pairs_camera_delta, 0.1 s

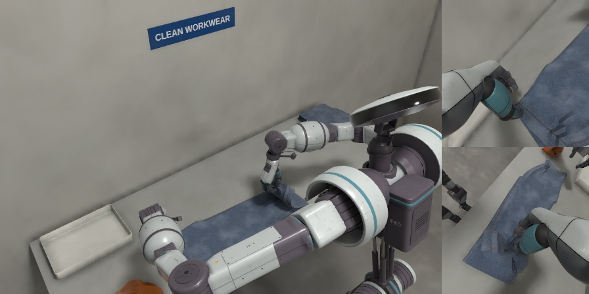R 273 189 1811, 40 54 73, -69 71 -15, 0, tips 24 57 152, 30 80 154, 6 76 154. L -252 373 1619, 4 81 59, 21 57 -80, 50, tips 21 -22 153, 30 -93 155, 6 -93 154. Base. Camera 2176, -4 -81 -58

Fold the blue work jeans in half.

R: position x=-18 y=+27 z=+2 rotation rx=+1.3 ry=+1.0 rz=-1.5 grip=-1 thumb thumb_x=+3 thumb_y=+32 thumb_z=-17 index index_x=-1 index_y=-21 index_z=-7 middle middle_x=+1 middle_y=-12 middle_z=-5 | L: position x=+0 y=+0 z=+0 rotation rx=+0.1 ry=+0.0 rz=+0.0 grip=-1 thumb thumb_x=+0 thumb_y=+0 thumb_z=+0 index index_x=+0 index_y=-1 index_z=+0 middle middle_x=+0 middle_y=+0 middle_z=+0 | base forward=+0 left=+0 turn_left=+0.0
